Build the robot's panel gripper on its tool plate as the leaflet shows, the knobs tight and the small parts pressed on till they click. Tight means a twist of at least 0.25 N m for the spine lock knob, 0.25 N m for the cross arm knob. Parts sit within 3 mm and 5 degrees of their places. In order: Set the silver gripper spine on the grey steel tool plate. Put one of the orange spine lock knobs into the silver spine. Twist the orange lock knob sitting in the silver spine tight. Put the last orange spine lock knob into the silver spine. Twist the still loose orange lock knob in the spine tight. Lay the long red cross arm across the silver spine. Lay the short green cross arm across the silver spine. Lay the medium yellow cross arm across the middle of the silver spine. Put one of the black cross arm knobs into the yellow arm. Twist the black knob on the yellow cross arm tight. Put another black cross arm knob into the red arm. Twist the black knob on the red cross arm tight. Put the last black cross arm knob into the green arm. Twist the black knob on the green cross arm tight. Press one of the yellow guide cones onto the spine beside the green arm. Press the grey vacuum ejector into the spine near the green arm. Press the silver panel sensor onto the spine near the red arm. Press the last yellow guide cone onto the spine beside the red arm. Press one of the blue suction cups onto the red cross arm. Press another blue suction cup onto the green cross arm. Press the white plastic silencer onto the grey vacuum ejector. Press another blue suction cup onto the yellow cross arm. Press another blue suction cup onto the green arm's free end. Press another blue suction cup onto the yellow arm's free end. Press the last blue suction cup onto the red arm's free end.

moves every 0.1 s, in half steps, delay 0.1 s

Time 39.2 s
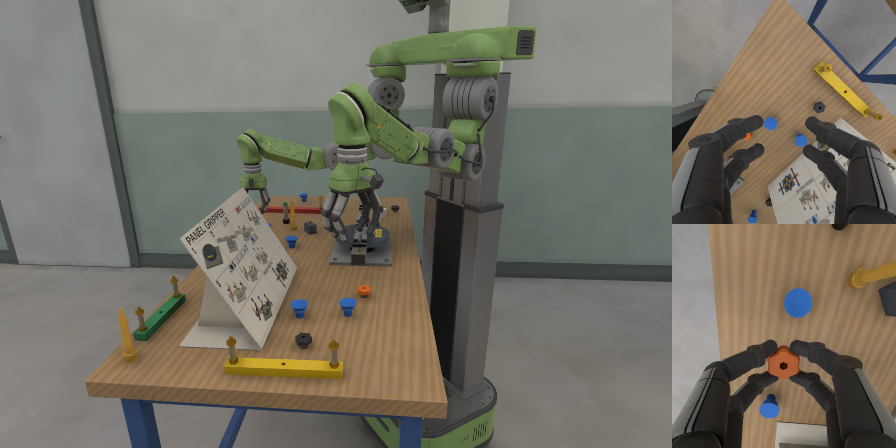C519 R428613617499600500600501509013t519486645i518515645m482513645r482486645e502565629 L509575462500600500416500446046t518531646i518469646m482469646r482531646e559540514

R565484413501418498500
R565486413499418497500
R565484413499418497500
R567482414501418498500
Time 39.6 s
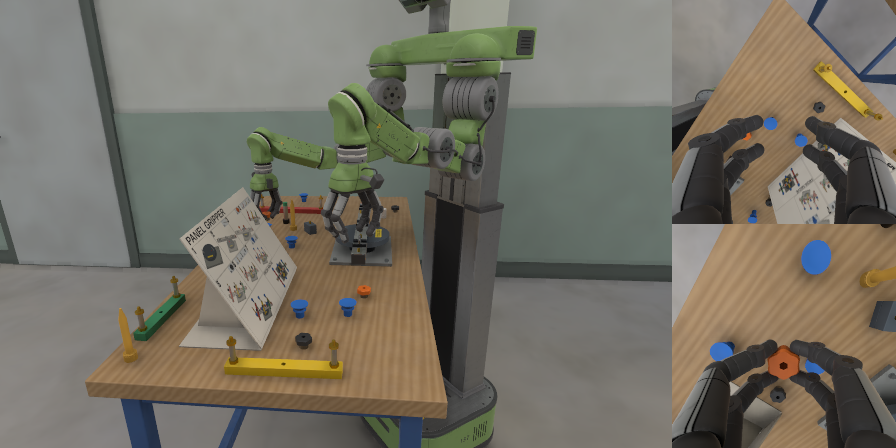C519 R440610599499600500578500562013t519486645i518515645m482513645r482486645e512564624 L509576462500600500416500446046t518531646i518469646m482469646r482531646e559540514

R569480415501420498500
R571478415499422497500t498520490i501470484m501472485r501530483
R572478416499422497500i501470484m501472485r501530483e524492478
R572478418498422499500i501470484m501472485r501530483e520500477
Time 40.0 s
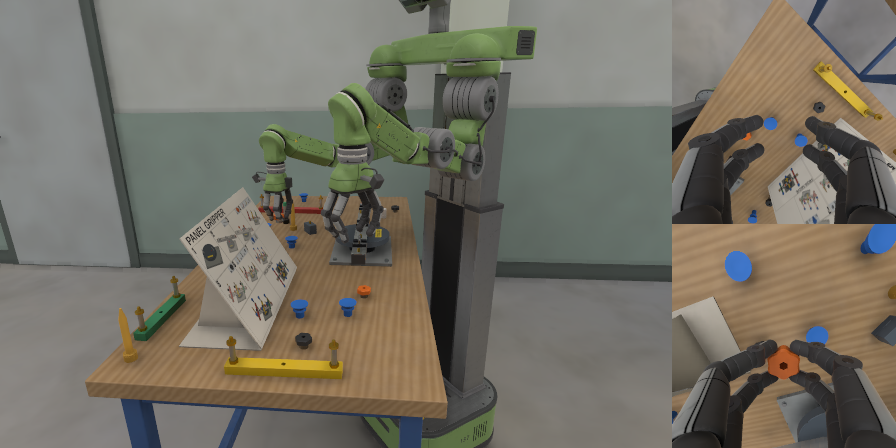C519 R456605579500600501526499597013t519486645i518515645m482513645r482486645e520560619 L509576462500600500416500446046t518531646i518469646m482469646r482531646e559540514

R572480418498420499500i501470484m501472485r501530483e518500476
R572478418498420499500i501470484m501472485r501530483e515494473
R572480418501422498500i502470484m502472485r502530483e511492470
R572480418501422498500i502470484m502472485r502530483
